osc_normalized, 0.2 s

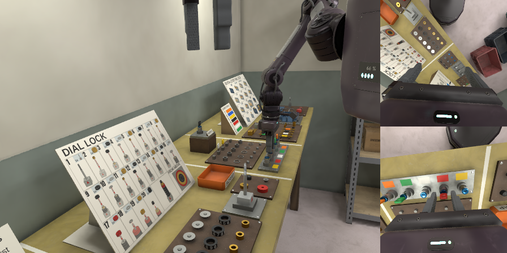R 54 -520 56, 0 0 -100, 71 71 0, 36. L 512 -6 475, 0 0 -100, 0 100 0, 110. Base. Camera 673 413 471, -28 -92 -27, -95 31 -6

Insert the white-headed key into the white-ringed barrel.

[0.003, 0.003, 0.015, 0.000, 0.000, 0.000, 0.35, 0.000, 0.000, 0.000, 0.000, 0.000, 0.000, -1.00, 0.000, 0.000, 0.000]
